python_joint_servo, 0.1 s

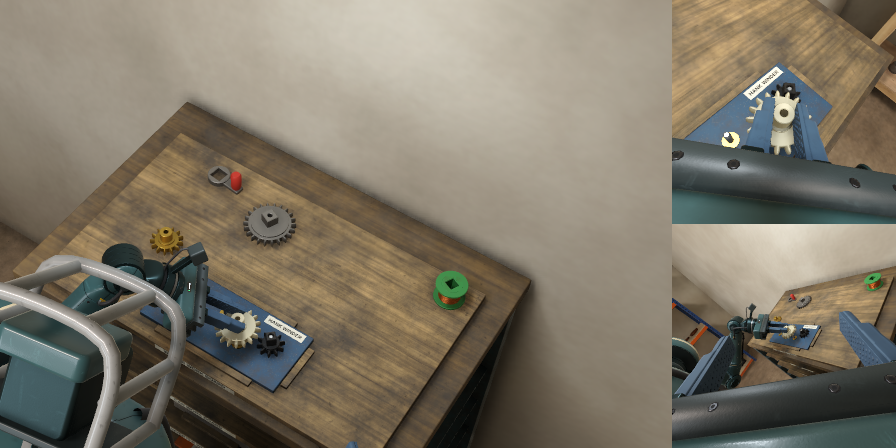R joints 7 53 30 134 -63 67 2, 351 -213 344, 43 89 -17, 80 -46 -40, 110. L joints -4 23 9 136 -129 82 -19, 412 200 99, 62 -50 -60, -63 -78 0, 21. Torso joints 451. Base. Camera -156 -598 1589, 43 45 -78, 77 -64 6
right.servo_j([0.117, 0.921, 0.519, 2.334, -1.100, 1.165, 0.031])
right.gripper.move(0.110)
left.servo_j([-0.071, 0.395, 0.157, 2.377, -2.244, 1.423, -0.337])
left.gripper.move(0.021)
torso.move(0.451)
base.move(0.000, 0.000, 0.000)

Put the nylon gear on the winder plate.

left.servo_j([-0.076, 0.393, 0.145, 2.365, -2.254, 1.417, -0.341])
left.gripper.move(0.000)
